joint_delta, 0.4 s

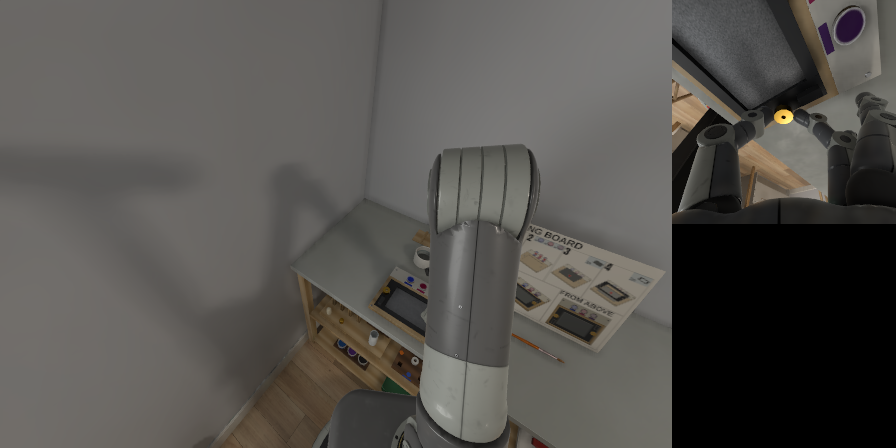R joints -14 28 -32 128 2 40 29, 419 -132 51, -14 -10 -98, 42 -91 3, 26, tips 0 -27 176, 30 101 174, 0 23 178, -30 100 174. Torso joints 733. Base. Camera 23 167 808, 73 9 -68, 12 -99 0

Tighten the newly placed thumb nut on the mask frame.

R607448567553608409400501t500501500i500521486m500502500r500522486 B500500500
